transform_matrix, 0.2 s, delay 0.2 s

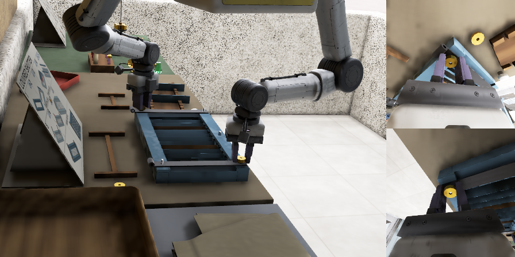R 14 -64 862, 0 0 -100, 50 87 0, 24. L 471 3 867, 0 0 -100, 26 -97 0, 24. Base. Camera -954 761 1412, 77 -53 -36, -53 -84 9
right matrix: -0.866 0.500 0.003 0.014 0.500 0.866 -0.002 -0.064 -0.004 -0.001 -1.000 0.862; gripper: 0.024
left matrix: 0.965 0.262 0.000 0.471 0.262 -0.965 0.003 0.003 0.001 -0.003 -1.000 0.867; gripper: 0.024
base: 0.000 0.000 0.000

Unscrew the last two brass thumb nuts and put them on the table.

right matrix: -0.914 -0.407 0.001 0.014 -0.407 0.914 0.001 -0.064 -0.001 0.000 -1.000 0.863; gripper: 0.000
left matrix: 0.354 0.935 0.002 0.471 0.935 -0.354 0.001 0.003 0.002 0.001 -1.000 0.867; gripper: 0.000
